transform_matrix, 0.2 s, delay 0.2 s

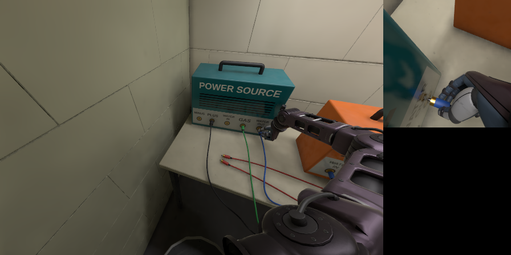R 423 -588 862, 73 19 -65, -49 -52 -70, 10, tips 10 28 104, 22 49 106, 6 51 105, -8 36 47, -18 35 43. Base. Head -24 43. Camera 125 -37 1362, 67 -30 -68, -41 -91 0
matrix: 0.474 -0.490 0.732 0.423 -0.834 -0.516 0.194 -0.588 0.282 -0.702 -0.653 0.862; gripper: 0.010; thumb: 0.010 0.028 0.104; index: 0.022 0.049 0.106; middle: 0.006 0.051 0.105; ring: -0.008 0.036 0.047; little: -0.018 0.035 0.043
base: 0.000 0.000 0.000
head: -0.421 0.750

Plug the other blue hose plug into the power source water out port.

matrix: 0.472 -0.487 0.735 0.424 -0.834 -0.518 0.193 -0.589 0.287 -0.704 -0.650 0.862; gripper: 0.000; thumb: 0.017 0.049 0.096; index: 0.019 0.039 0.102; middle: 0.005 0.041 0.100
head: -0.420 0.753
